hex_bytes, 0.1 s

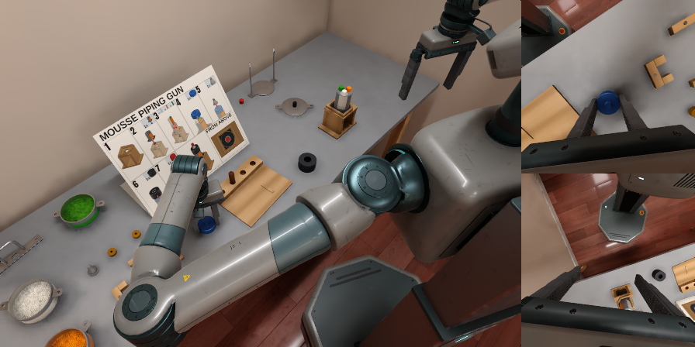R 433 590 737, 0 100 0, -96 0 -29, 128. L -187 872 487, 0 100 0, -92 0 -39, 51. Base. Camera 888, -2 79 61, 100 3 0

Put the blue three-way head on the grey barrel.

8008008008008008000007FC7F77BB800800800A3D800800800
